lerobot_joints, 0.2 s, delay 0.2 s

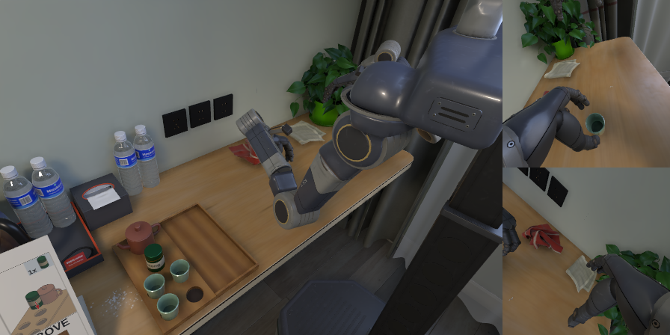R joints 83 43 -66 129 44 -97 17, 394 -295 983, 0 0 -100, 100 0 0, 96, tips 15 -12 123, 21 106 124, 4 106 125, -13 107 122, -28 104 102. L joints -6 28 -15 76 48 -92 -41, 419 -38 829, -33 -9 -94, -26 96 0, 62, tips 15 -8 124, 24 -85 125, 6 -85 125, -10 -40 66, -21 -39 60. Torso joints 586. Base. Camera -76 690 1472, 53 -59 -61, -72 -69 4
{"right_j1.pos": 82.5, "right_j2.pos": 43.3, "right_j3.pos": -66.4, "right_j4.pos": 129.0, "right_j5.pos": 44.0, "right_j6.pos": -97.3, "right_j7.pos": 17.3, "right_grip.pos": 100, "right_thumb_x.pos": 15.0, "right_thumb_y.pos": -12.0, "right_thumb_z.pos": 123.1, "right_index_x.pos": 21.1, "right_index_y.pos": 105.6, "right_index_z.pos": 124.2, "right_middle_x.pos": 3.9, "right_middle_y.pos": 106.3, "right_middle_z.pos": 125.3, "right_ring_x.pos": -12.5, "right_ring_y.pos": 106.7, "right_ring_z.pos": 121.6, "right_little_x.pos": -28.2, "right_little_y.pos": 104.3, "right_little_z.pos": 102.2, "left_j1.pos": -6.1, "left_j2.pos": 27.7, "left_j3.pos": -15.5, "left_j4.pos": 76.5, "left_j5.pos": 47.5, "left_j6.pos": -91.9, "left_j7.pos": -40.7, "left_grip.pos": 65, "left_thumb_x.pos": 15.0, "left_thumb_y.pos": -8.0, "left_thumb_z.pos": 124.3, "left_index_x.pos": 23.6, "left_index_y.pos": -85.1, "left_index_z.pos": 125.3, "left_middle_x.pos": 6.4, "left_middle_y.pos": -85.2, "left_middle_z.pos": 125.4, "left_ring_x.pos": -9.6, "left_ring_y.pos": -39.8, "left_ring_z.pos": 66.0, "left_little_x.pos": -21.2, "left_little_y.pos": -38.8, "left_little_z.pos": 59.6, "t1.pos": 585.6, "forward.pos": 0.0, "left.pos": 0.0, "turn_left.pos": 0.0}

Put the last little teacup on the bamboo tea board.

{"right_j1.pos": 82.5, "right_j2.pos": 43.3, "right_j3.pos": -66.4, "right_j4.pos": 129.0, "right_j5.pos": 44.0, "right_j6.pos": -97.3, "right_j7.pos": 17.4, "right_grip.pos": 100, "right_thumb_x.pos": 14.9, "right_thumb_y.pos": -12.0, "right_thumb_z.pos": 123.1, "right_index_x.pos": 21.1, "right_index_y.pos": 105.6, "right_index_z.pos": 124.3, "right_middle_x.pos": 3.9, "right_middle_y.pos": 106.3, "right_middle_z.pos": 125.3, "right_ring_x.pos": -12.6, "right_ring_y.pos": 106.7, "right_ring_z.pos": 121.6, "right_little_x.pos": -28.2, "right_little_y.pos": 104.3, "right_little_z.pos": 102.2, "left_j1.pos": -6.2, "left_j2.pos": 26.4, "left_j3.pos": -15.7, "left_j4.pos": 75.1, "left_j5.pos": 47.2, "left_j6.pos": -89.8, "left_j7.pos": -42.5, "left_grip.pos": 65, "left_thumb_x.pos": 15.1, "left_thumb_y.pos": -8.1, "left_thumb_z.pos": 124.3, "left_index_x.pos": 23.6, "left_index_y.pos": -85.3, "left_index_z.pos": 125.3, "left_middle_x.pos": 6.3, "left_middle_y.pos": -85.4, "left_middle_z.pos": 125.4, "left_ring_x.pos": -9.6, "left_ring_y.pos": -39.8, "left_ring_z.pos": 66.2, "left_little_x.pos": -21.0, "left_little_y.pos": -38.8, "left_little_z.pos": 59.6, "t1.pos": 585.6, "forward.pos": 0.0, "left.pos": 0.1, "turn_left.pos": 0.0}
